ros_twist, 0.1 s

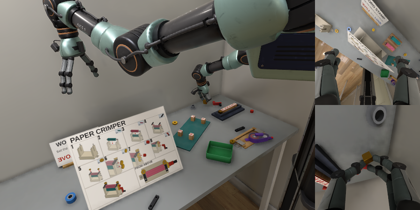R 327 -641 853, -13 -36 -92, 73 -66 16, 7, tips 0 -12 144, 12 19 147, -12 5 142. L 639 39 1238, 0 0 -100, 0 -100 0, 126, tips 0 75 145, 12 -74 147, -12 -74 147. Base. Camera 132 526 1472, 37 -79 -48, -92 -38 -9

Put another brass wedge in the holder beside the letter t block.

right_twist: {linear: {x: -0.196, y: -0.023, z: 0.129}, angular: {x: -0.03, y: -0.06, z: -0.21}}
right_gripper: {position: 0.000}
right_thumb: {thumb_x: 0.000, thumb_y: 0.000, thumb_z: 0.000}
right_index: {index_x: 0.000, index_y: 0.000, index_z: 0.000}
right_middle: {middle_x: 0.000, middle_y: 0.000, middle_z: 0.000}
left_twist: {linear: {x: 0.000, y: 0.000, z: 0.000}, angular: {x: 0.00, y: 0.00, z: 0.00}}
left_gripper: {position: 0.126}
left_thumb: {thumb_x: 0.000, thumb_y: 0.000, thumb_z: 0.000}
left_index: {index_x: 0.000, index_y: 0.000, index_z: 0.000}
left_middle: {middle_x: 0.000, middle_y: 0.000, middle_z: 0.000}
cmd_vel: {linear: {x: 0.000, y: 0.000}, angular: {z: 0.00}}
